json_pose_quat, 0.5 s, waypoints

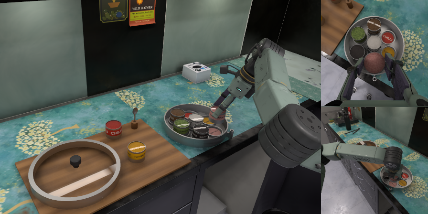R 741 14 944, 39 16 -90, 38 -92 0, 53. Camera 310 769 1440, 59 -63 -51, -70 -71 7
{"arm": {"position": [0.741, 0.014, 0.944], "rotation": [0.042, -0.957, -0.191, -0.215], "gripper": 0.053}}

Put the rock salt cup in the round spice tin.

{"arm": {"position": [0.741, 0.014, 0.900], "rotation": [0.042, -0.957, -0.191, -0.214], "gripper": 0.047}}
